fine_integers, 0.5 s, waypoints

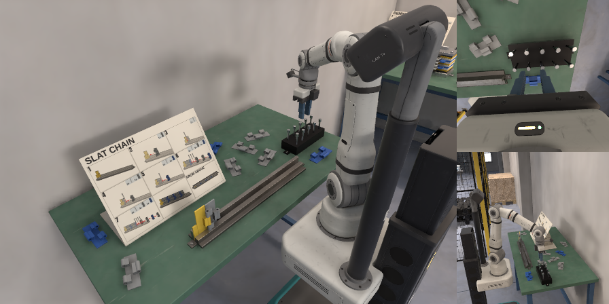R 393 -217 156, 0 0 -100, 2 -100 0, 30. Base. Camera -250 730 782, 63 -52 -58, -67 -74 -6
39310,-21654,15615,-31380,-243,-71,2991,0,0,0

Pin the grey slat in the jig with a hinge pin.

42369,-32076,14656,-31483,-196,-55,2991,1,5,-4
